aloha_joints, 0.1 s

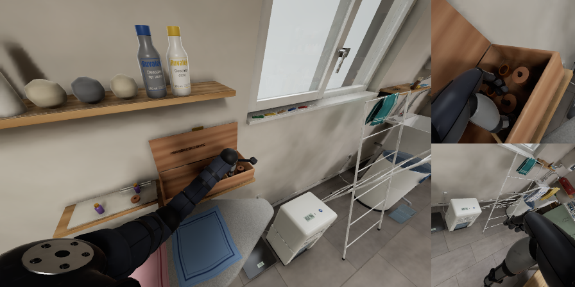R joints 43 89 19 99 93 -115 10, 334 -511 1442, 0 0 -100, 100 0 0, 96, tips 15 -12 123, 21 106 124, 4 106 125, -13 107 122, -28 104 102. L joints 37 13 -24 85 1 -84 39, 659 207 1024, 3 2 -100, -94 -33 -4, 44, tips 15 -17 125, 24 -76 126, 7 -77 126, -10 -40 66, -21 -39 59. Torso joints 851. Base. Head 26 34. Camera 130 38 1581, 74 36 -56, 44 -90 0
[0.649, 0.232, -0.416, 1.480, 0.015, -1.468, 0.678, 0.46, 0.015, -0.017, 0.125, 0.024, -0.076, 0.126, 0.007, -0.077, 0.126, -0.010, -0.040, 0.066, -0.021, -0.039, 0.059, 0.749, 1.550, 0.330, 1.735, 1.624, -2.001, 0.174, 1.00, 0.015, -0.012, 0.123, 0.021, 0.106, 0.124, 0.004, 0.106, 0.125, -0.013, 0.107, 0.122, -0.028, 0.104, 0.102, 0.851, 0.000, 0.000, 0.000, 0.451, 0.599]

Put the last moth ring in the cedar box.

[0.669, 0.231, -0.409, 1.501, 0.023, -1.506, 0.667, 0.46, 0.015, -0.017, 0.125, 0.024, -0.076, 0.126, 0.007, -0.077, 0.125, -0.010, -0.040, 0.066, -0.021, -0.039, 0.059, 0.749, 1.549, 0.330, 1.735, 1.623, -2.002, 0.174, 1.00, 0.015, -0.012, 0.123, 0.021, 0.106, 0.124, 0.004, 0.106, 0.125, -0.013, 0.107, 0.122, -0.028, 0.104, 0.102, 0.851, 0.000, 0.000, 0.000, 0.449, 0.600]
